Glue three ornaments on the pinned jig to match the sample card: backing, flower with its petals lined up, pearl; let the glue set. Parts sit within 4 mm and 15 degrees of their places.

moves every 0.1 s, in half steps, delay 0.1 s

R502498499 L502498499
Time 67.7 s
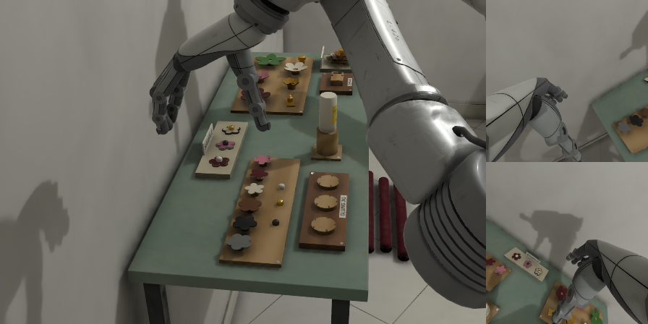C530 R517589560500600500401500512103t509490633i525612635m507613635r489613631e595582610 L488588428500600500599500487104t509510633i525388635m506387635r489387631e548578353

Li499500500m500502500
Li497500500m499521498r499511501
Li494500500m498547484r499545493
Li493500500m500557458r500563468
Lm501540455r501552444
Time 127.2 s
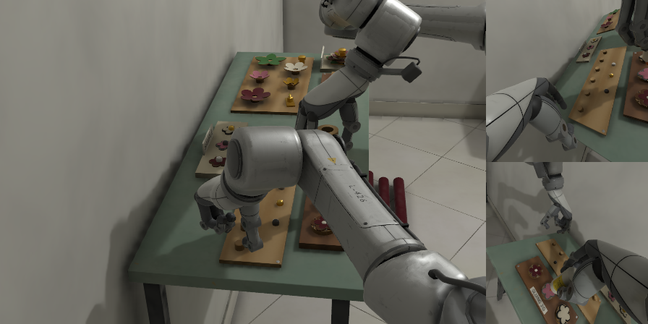C530 R530634479500600500404500473027t515527634i526569636m506572635r489564631e552602571 L492646442508599507565500424020t516474622i517424623m507453580r489457571e552605345

R503484505
R505478520
R510480550
R514490572
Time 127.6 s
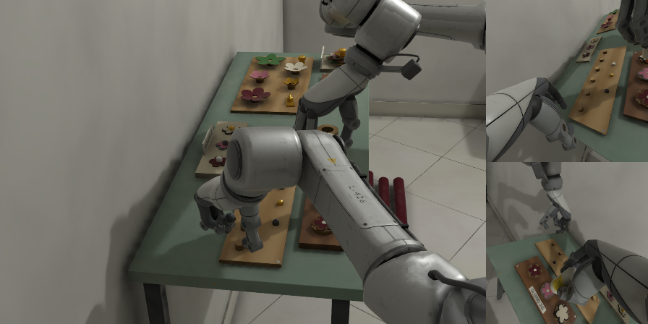C530 R530631483500600500404500473027t515527634i526569636m506572635r489564631e554600575 L492646442508599507565500424020t516474622i517424623m507453580r489457571e552605345

R517500579
R513510561
R508516533
R503516511
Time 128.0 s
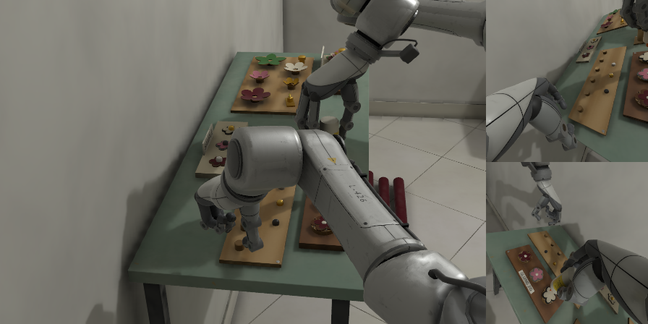C530 R532632495500600500404499473027t515527634i526569636m506572635r489564631e563601587 L492646442508599507565500424020t516474622i517424623m507453580r489457571e552605345

R502508501
hold
hold
R502498501
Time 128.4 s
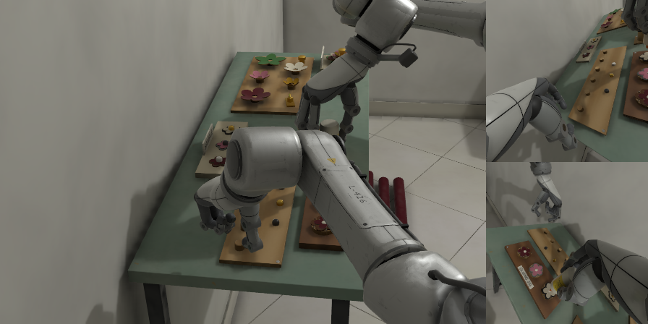C530 R532634495500600500404500473027t515527634i526569636m506572635r489564631e563602587 L492646442508599507565500424020t516474622i517424623m507453580r489457571e552605345

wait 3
R501500498
hold
R502498501
hold
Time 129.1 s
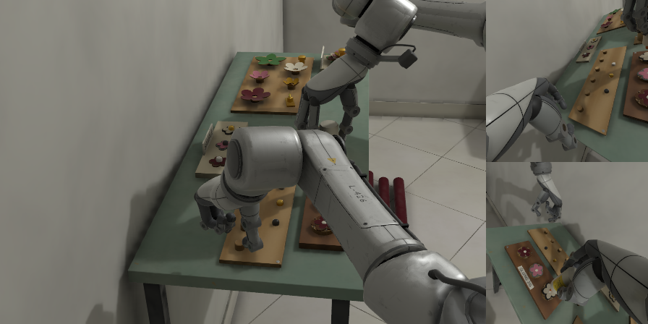C530 R532634495500600500404500473027t515527634i526569636m506572635r489564631e563602587 L492646442508599507565500424020t516474622i517424623m507453580r489457571e552605345

Lt500499500i500501500
R502488501e498506499 L506492508t501496500i500504500
R501478502 L512486516
R504468518 L522486535t501496500i501504500
R507460537t503509498i498493498m500499500 L532496552t500499500i500501500
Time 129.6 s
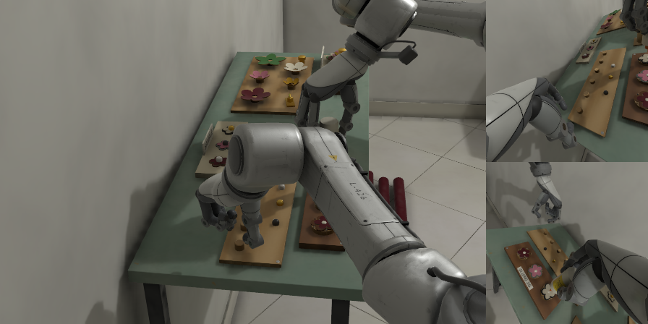C530 R532631496500600500404500473027t515527634i526569636m506572635r489564631e563601588 L493645444508599507565500424015t516471622i518427623m507453580r489457571e551605346

R509460562 L540510568t500496500i500504499m500500497r500499498
R510466579 L546520576t500499500i500502500m499500500r501500500
R512476590 L543528573t500499500
R511482592 L537530563m500500502r500500501
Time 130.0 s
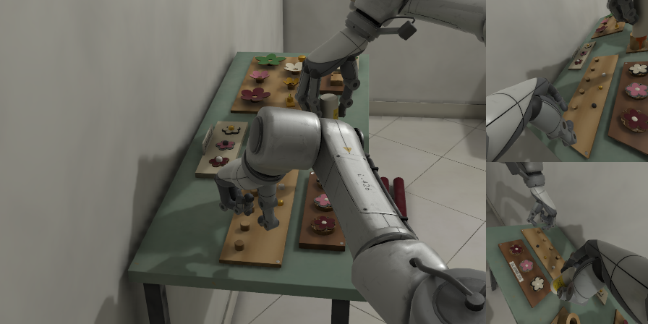C530 R533624509500600500404500473028t515527634i525570636m506572635r489564631e576597600 L501648458508599507565500424010t517468622i518430623m506453579r489457571e545610354

R511488586 L528530543t500498500i500501500e484524529
R509492577 L518526525t500496499i500504498m500500497r500500497
R508498558 L508514510t500500501i500500501m500499500r500500501
R504504538 L503506503i500499501m500500501r500500501
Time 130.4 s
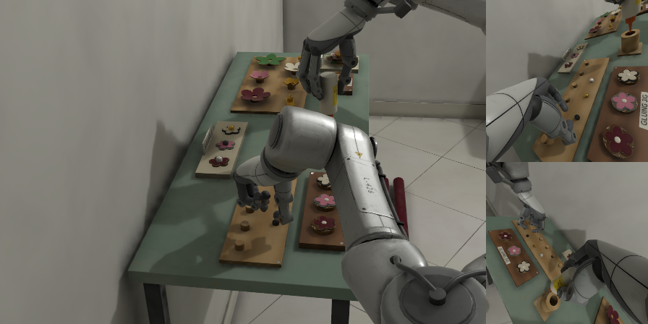C530 R535622526500600500404499473028t515527634i525570636m506572635r489564631e592596611 L506654466508599507565500424007t517466621i518432622m507453578r489456570e543614358

R503504519
Lt500501500
hold
hold
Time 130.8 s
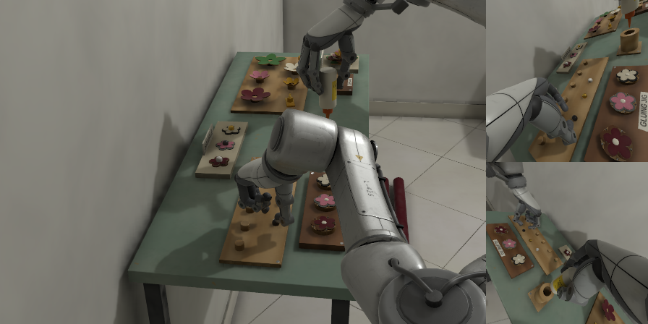C530 R535623530500600500404500473028t515527634i525570636m506572635r489564631e595596613 L506654466508599507565500424010t517468622i518430624m507453580r489456571e543614358

hold
hold
R503498497 L501498496
hold
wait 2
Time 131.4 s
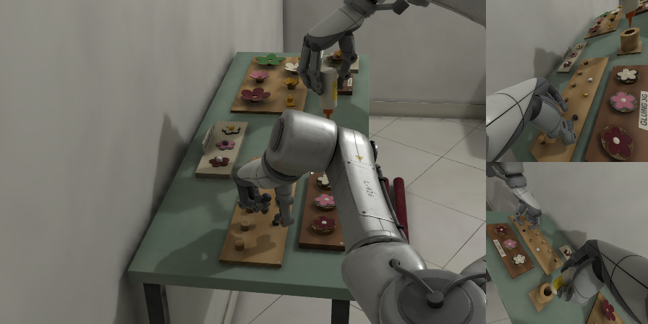C530 R535623530500600500404500473028t515527634i525570636m506572635r489564631e595596612 L506654466508599507565500424010t517468622i518430624m507453580r489456571e543614358

R501514498 L509510506
R501532498 L513522512
R502548501 L512526509
R502548501 L506520502
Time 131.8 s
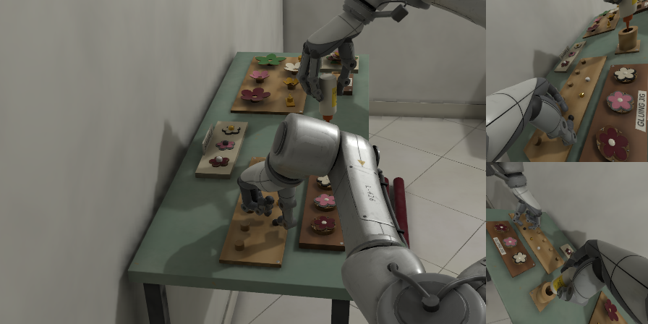C530 R535629530500600500404500473028t515527634i525570636m506572635r489564631e596599613 L507658468508599507565500424010t517468622i518430624m507453580r489456571e543617359

R502540499502498501500 L504510499
R502530499
R502516499500500500500
hold
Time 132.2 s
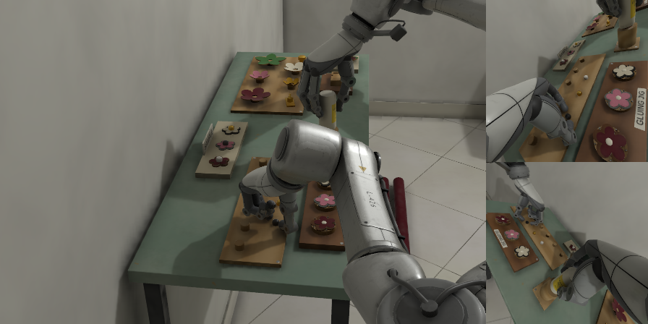C530 R535636530500600500404500473028t515527634i525570636m506572635r489564631e597602613 L507659468508599507565500424010t517468622i518430624m507453580r489456571e543618359

hold
Rt501507499i500495499 Lt501498500i500502500
Rt500502500i500498500m500499500 Lt501495500i500505500
Rt500499500i500501500m500501500 Lt501495500
Rr500501500 Lt501495500i500504500
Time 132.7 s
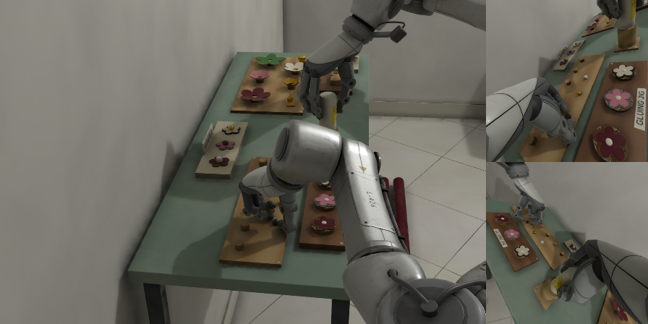C530 R535636530500600500404500473029t514525634i525570636m506572635r489564631e597602613 L507659468508599507565500424004t517464622i518434623m507453580r489456571e543618359

Ri500501500m500502500r500502500 Lt501495500i501504500
Rt500499500i500501500r500502500 Lt501495500i501504501
Rt500497500i500503500m500503500r500504500 Lt501495500i500504501
Rt499494500i500508500m500506500r500508500 Lt500498499i500501499m500500499r500500499
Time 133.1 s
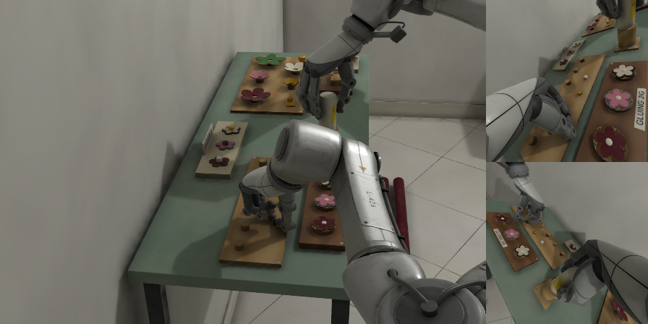C530 R535636530500600500404500473033t514524634i525572636m506575635r489567631e597602613 L507659468508599507565500424000t518460623i519436624m507453580r489456571e543618359

Rt499492500i500512499m500509500r500514500 Lm500500498r500500498
Rt499492500i500511499m500509500r500516500 Lm500500497r500500497
Rt499496500r500512500
hold
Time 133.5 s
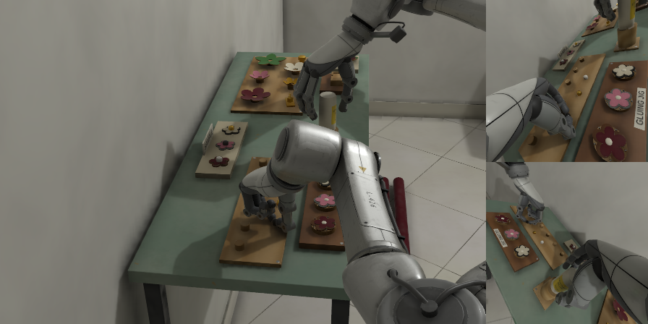C530 R535636530500600500404500473053t513515634i525585635m506585636r489584631e597602613 L507659468508599507565500424000t518460622i519436623m507453577r489456569e543618359

hold
Rt500501500
R502496499
R502488499 L501492498
R501476498 L504482501
R501460498 L515468506
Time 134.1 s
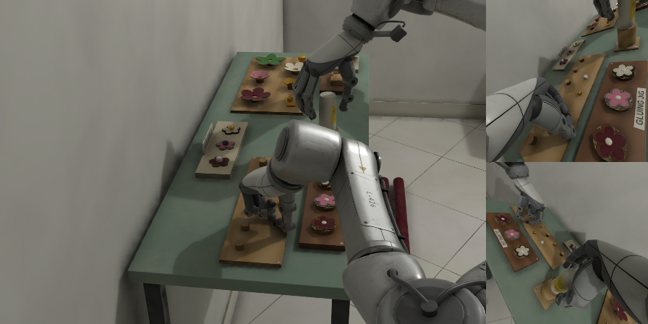C530 R535634530500600500404500473053t513516634i525586635m506585636r489586631e596601613 L507657468508599507565500424000t518460622i519436623m507453577r489456568e543617359

R502446501 L531460514
R505434512 L557460525
R507430522 L579468537
R508438533 L582482540
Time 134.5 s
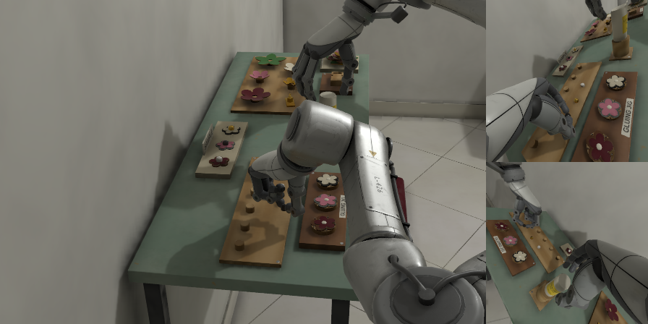C530 R536621532500600500404500473053t513516634i525586635m506585636r489586631e597595613 L518650473508599507565500424000t518460622i519436623m507453577r489456568e541615362

R508450539 L573496536
R507466535 L554510524
R506476524 L535516515
R503488511 L517512505
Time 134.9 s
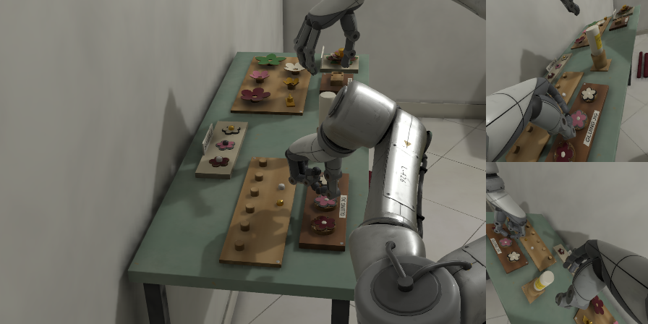C530 R537614538500600500404500473053t513516634i525586635m506585636r489586631e604591616 L529651478508599507565500424000t518460622i519436623m507453577r489456568e538618368

hold
hold
hold
L500506500
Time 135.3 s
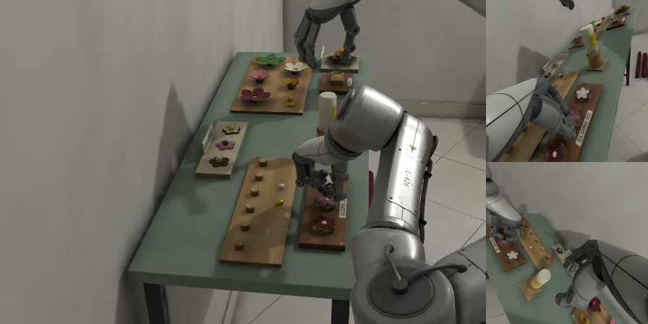C530 R537613540500600500404500473053t513516634i525586635m506585636r489586631e604591616 L530652479508599507565500424000t518460622i519436623m507453577r489456568e538619368

L499512502500502500500
L502514501
L502508499
L501504498
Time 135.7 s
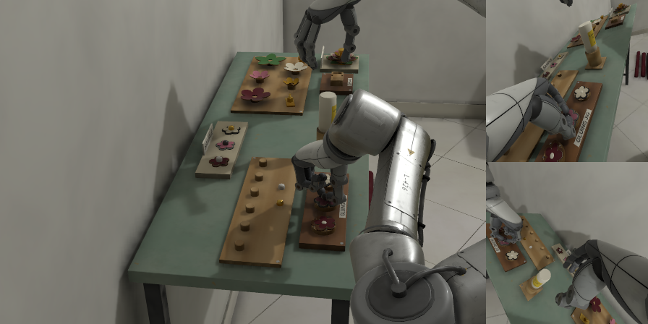C530 R537613540500600500404500473053t513516634i525586635m506585636r489586631e604591616 L530655479508599507565500424000t518460622i519436623m507453577r489456568e539621368

L501500498
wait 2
Lt500499500i500501500m500500499
Lt500501500i500501500m500500501
Li500499500m500500501
Lt500501500m500500501
Lt500501500i500498500
Lt500502500m500500499
Lt499505500i499495500
Lt499506500i499496500m500500501r500500502
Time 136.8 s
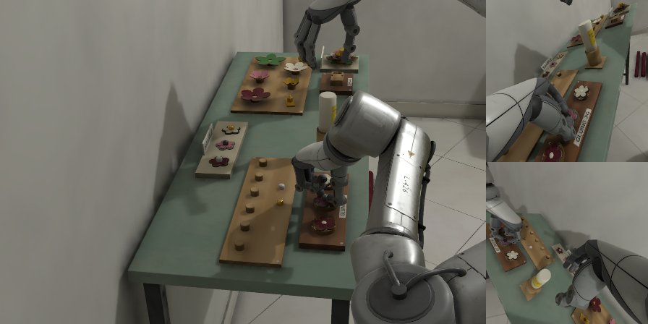C530 R537613540500600500404500473053t513516634i525586635m506585636r489586631e604591616 L530655479508599507565500424003t518462622i519433623m507453577r489456568e539621368

Li499498500m500500502
Lm500500502r500500502
L502494499m500500502
L502488499t500501500r500500501
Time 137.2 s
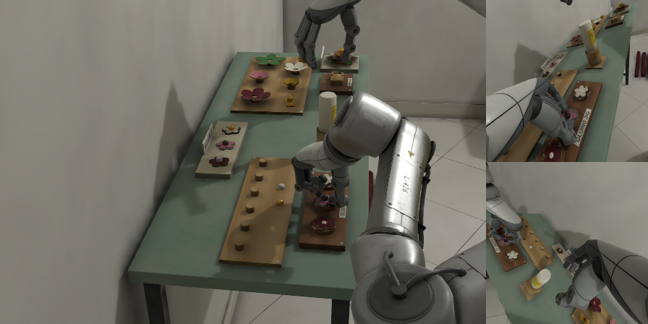C530 R537613540500600500404500473053t513516634i525586635m506585636r489586631e604591616 L530655479508599507565500424009t517467622i518430623m507454579r489456570e539621368

L494478498
L479468501
L458470503
L434484506
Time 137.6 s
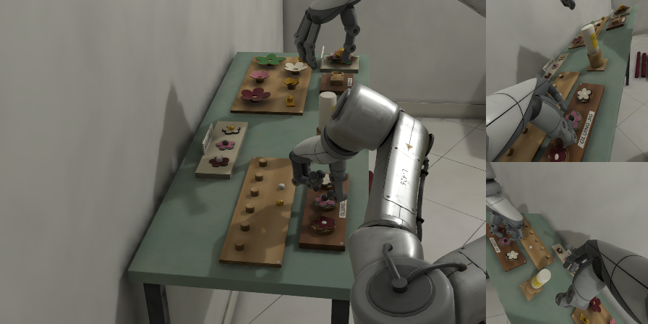C530 R537613540500600500404500473053t513516634i525586635m506585636r489586631e604591616 L527650479508599507565500424010t517468622i518430623m507454580r489456571e538617369

L424502505e494488507
L429514504
L444520502
L464520503
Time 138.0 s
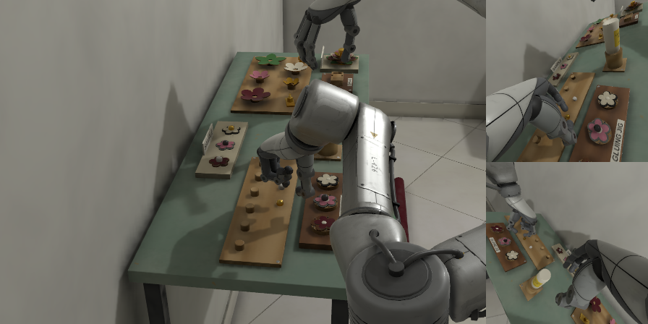C530 R537613540500600500404500473053t513516634i525586635m506585636r489586631e604591616 L512651481509599507565499424010t517468622i518430623m507454580r489456571e536615370

L482516499
hold
hold
hold
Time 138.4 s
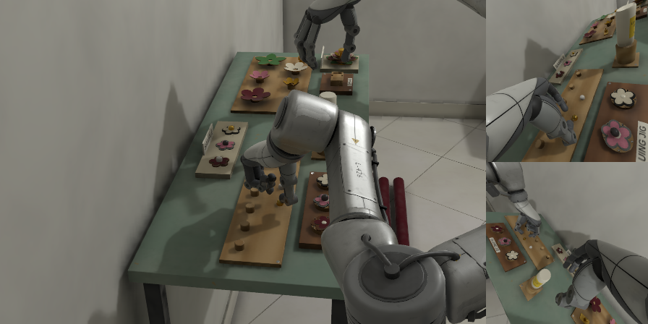C530 R537613540500600500404500473053t513516634i525586635m506585636r489586631e604591616 L508654481508599507565500424010t517468622i518430623m507454580r489456571e537617371

L507512504502498501500
L512522509
L510526509
L505518503499498502500
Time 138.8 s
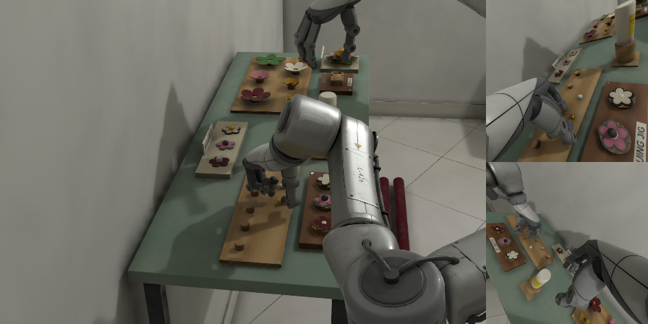C530 R537613540500600500404500473053t513516634i525586635m506585636r489586631e604591616 L510657482508599508565500424010t517468622i518430623m507454580r489456571e537620372

L502510499
hold
hold
Lt500497500i500503500
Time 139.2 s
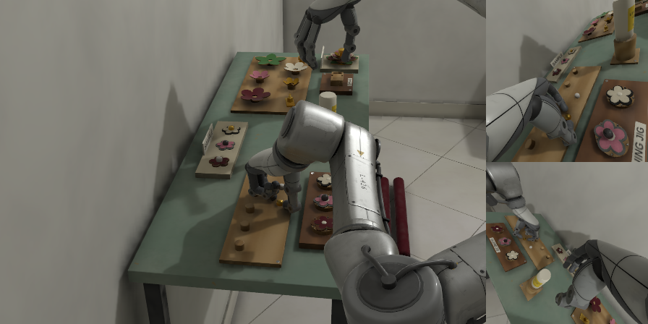C530 R537613540500600500404500473053t513516634i525586635m506585636r489586631e604591616 L510659483507599508566501425010t517468622i518430623m507454580r489456571e537621372

Lt501495500i501504500
hold
Lt501495500i501504501
Lt501495500i500504501
Lt501495500i500504500
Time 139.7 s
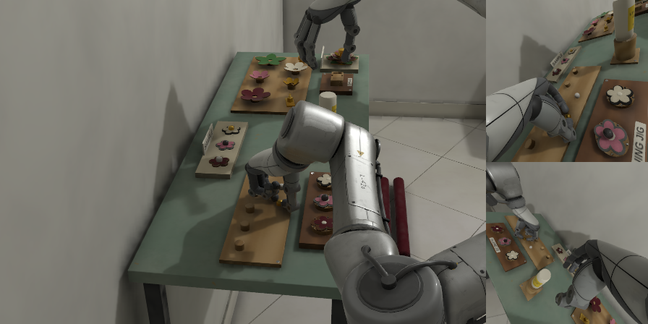C530 R537613540500600500404500473053t513516634i525586635m506585636r489586631e604591616 L510659483508599508566501425002t518462622i519435623m507454580r489456571e537621372

Lt501495500i500505500
Lt500499499i500502499m500499500
L502498499m500499498r500500498
L502490499t500499499m500500497r500500497
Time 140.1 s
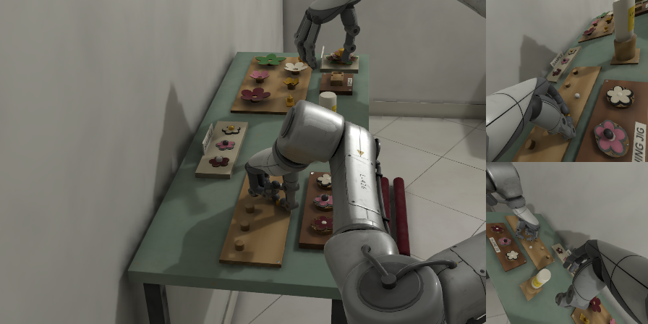C530 R537613540500600500404500473053t513516634i525586635m506585636r489586631e604591616 L510659483508599508566501425000t518460622i519437624m507453580r489456571e537621372

L510476503
L522462510
L545458524500502500500
L571462537
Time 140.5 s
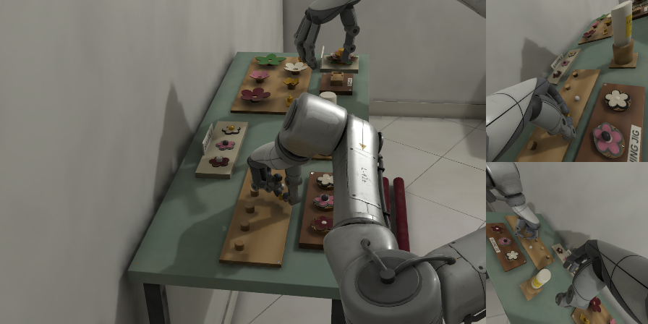C530 R537613539500600500404500473053t513516634i525586635m506585636r489586631e604591616 L513654484508599508566501425000t518461622i519437623m507453577r489456568e535618374

L583476545
L580488544
L565502536
L544514522
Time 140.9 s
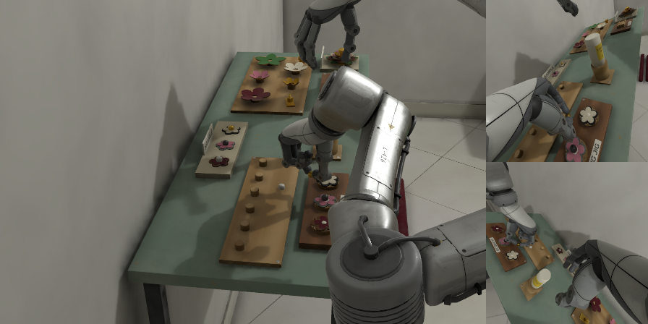C530 R537613540500600500404500473053t513516634i525586635m506585636r489586631e604591616 L529650494508599507565501424000t518461622i519437623m507453577r489456568e532619384

L526516511501502498500
hold
hold
hold
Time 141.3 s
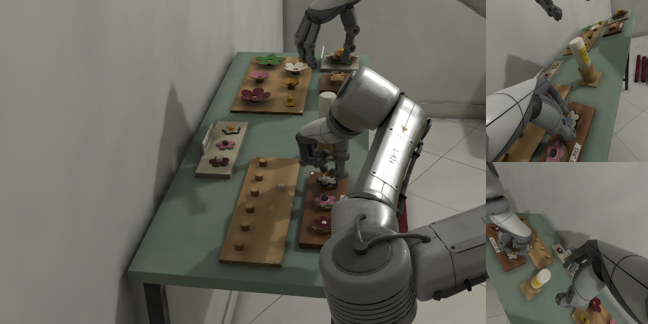C530 R537613540500600500404500473053t513516634i525586635m506585636r489586631e604591616 L533652496509599507565500424000t518461622i519437623m507453577r489456568e532621386

L500506500
L500512500
L502512501500498500500
L502508499
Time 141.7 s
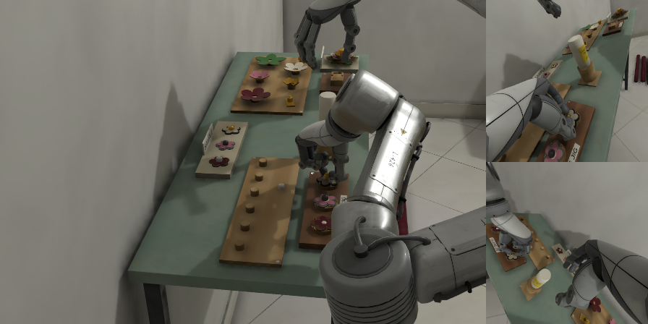C530 R537613540500600500404500473053t513516634i525586635m506585636r489586631e604591616 L532654496509599507565500424000t518461622i519437623m507453577r489456568e532623386

L502504499
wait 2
Lt500499500i500501500
Lt500500501i500500501
Lt500501500i500499500
hold
L501500498t500501499i500498499
Lt500502500e499494498
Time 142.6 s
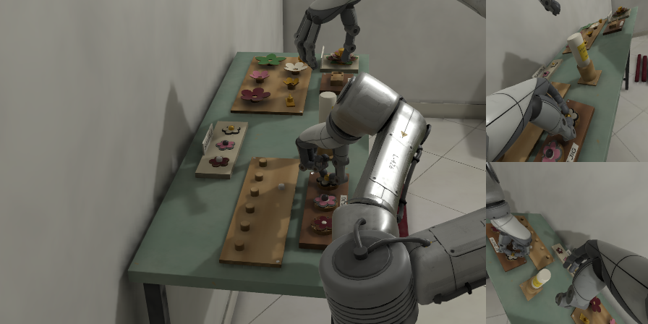C530 R537613540500600500404500473053t513516634i525586635m506585636r489586631e604591616 L533655496509599507565500424001t518462622i519436624m507453577r489456568e533623386

Lt499505500i499495500
Lt499506500m500500502r500500502
hold
Li500498500m500500502r500500502
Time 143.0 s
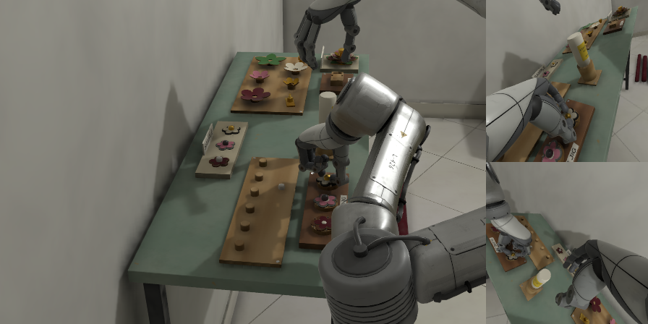C530 R537613540500600500404500473053t513516634i525586635m506585636r489586631e604591616 L532655496509599507565500424008t517467622i518431623m507453578r489456569e532622386

L502494499m500500502
L502486499499502502500r500500501
L492476498499504502500
L476468496500508500500i500501500
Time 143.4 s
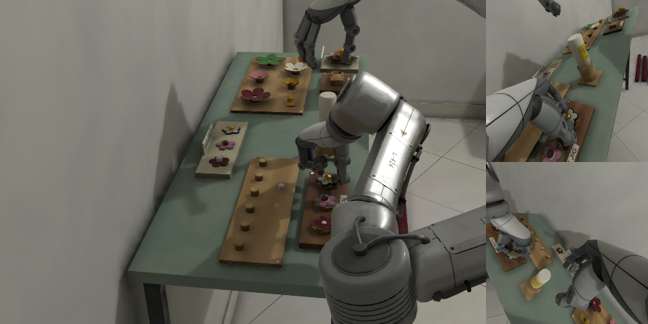C530 R537613540500600500404500473053t513516634i525586635m506585636r489586631e604591616 L532653496508599507565500424010t517468622i518430623m507454580r489456571e532620386

L454472494500512500500
L429484494500514500500
L417502493500514500500
L421512494502512501500
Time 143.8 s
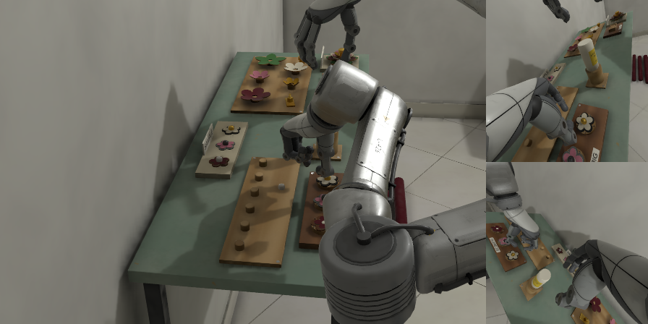C530 R537613540500600500404500473053t513516634i525586635m506585636r489586631e604591616 L521649495509599506558499419010t517468622i518430623m507454580r489456571e532615383

L439516494502510501500
L462520494502510501500
L481516495
L493508496
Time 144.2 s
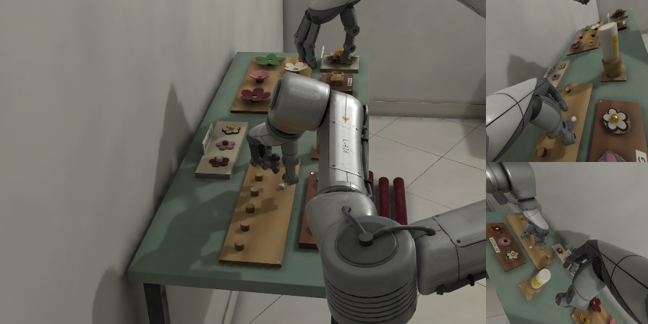C530 R537613540500600500404500473053t513516634i525586635m506585636r489586631e604591616 L510653494510599506551500414010t517468622i518430623m507454580r489456571e532616382

L499500498499500502500
hold
L502498499
L506504502
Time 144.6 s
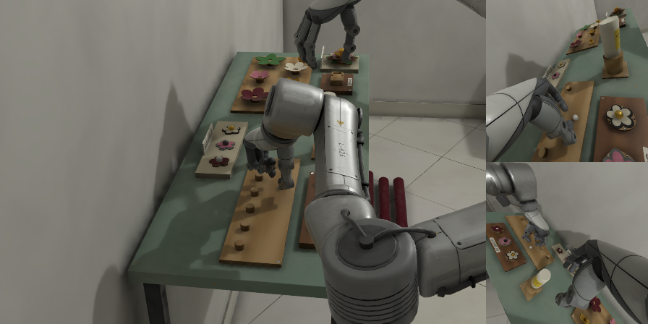C530 R537613540500600500404500473053t513516634i525586635m506585636r489586631e604591616 L509654494509599505551500414010t517468622i518430623m507454580r489456571e532616383

L513516505
L515524506502502501500
L512522503
L506514502
